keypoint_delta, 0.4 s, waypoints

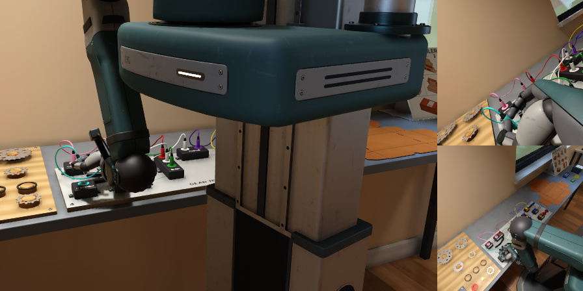R -307 346 929, -91 29 28, 30 0 95, 0, tips 19 36 106, 19 54 108, 6 46 63. Base. Camera 426, 1 31 95, 100 -2 0

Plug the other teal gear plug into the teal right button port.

R498517497496491495498492504t501507497i501492495m500500499 B500500500
